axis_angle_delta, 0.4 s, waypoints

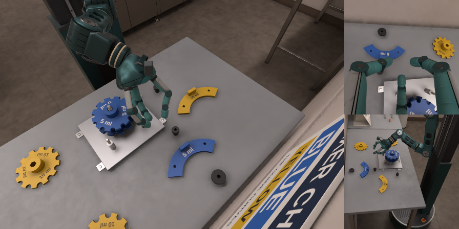R 437 -82 169, 67 -15 -73, -43 -88 -21, 41, tips 0 -30 152, 25 14 151, -24 14 152. Base. Camera 663 -193 575, -42 32 -85, 65 76 -3

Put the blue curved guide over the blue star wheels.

position: 4.9 4.0 -5.4; rotation: -0.03 0.85 0.52 32.0; gripper: 3.5; thumb: 0.0 0.3 0.1; index: -0.2 -0.1 0.1; middle: 0.1 0.0 0.1
base: 0.0 0.0 0.0
